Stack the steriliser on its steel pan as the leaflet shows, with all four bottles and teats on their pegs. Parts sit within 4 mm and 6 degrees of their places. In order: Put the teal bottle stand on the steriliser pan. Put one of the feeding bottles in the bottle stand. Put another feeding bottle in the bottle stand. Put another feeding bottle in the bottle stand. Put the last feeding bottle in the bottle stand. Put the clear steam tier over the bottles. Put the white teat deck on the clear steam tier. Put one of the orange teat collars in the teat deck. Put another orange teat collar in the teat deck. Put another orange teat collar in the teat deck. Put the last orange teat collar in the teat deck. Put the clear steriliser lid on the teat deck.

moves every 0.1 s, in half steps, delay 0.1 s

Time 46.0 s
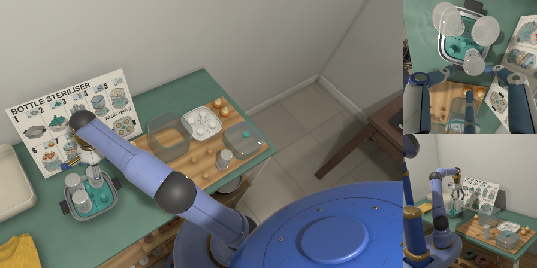C555 R451738368500600500471500596064t500460646i534520647m465520647e514663316

R609494525e568456499
R609498525499500499500e569460500
R608500524
R608500527
R608498527
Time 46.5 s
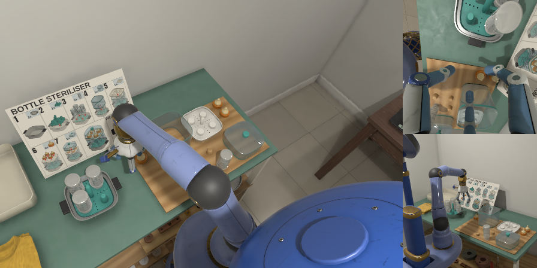C555 R478736374499600500470500596064t500460646i534520647m465520647e532652316

R608498527
R606500525
R609500525
R609498525
R609498525
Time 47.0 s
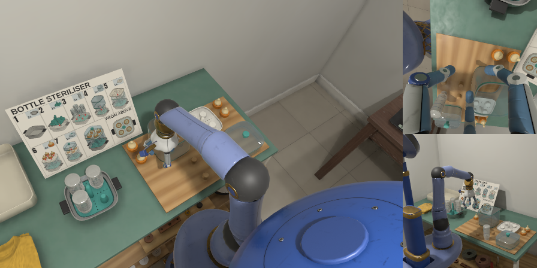C555 R507736381499600499470500596064t500460646i534520647m465520647e552645319

R608498527
R608498527
R608498527e565500502
R608498527e561502501
R608500527e548504497
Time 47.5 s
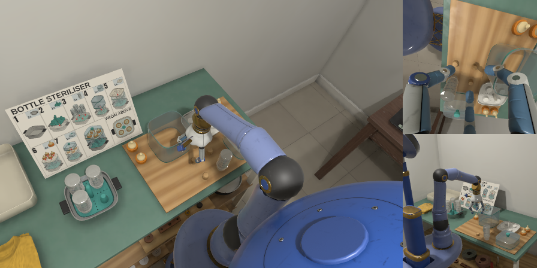C555 R535735388499600499470500596064t500460646i534520647m465520647e571644320

R609504525e531504495
R602510524
R583520521
R560530516e485498511
R537530509e498500514
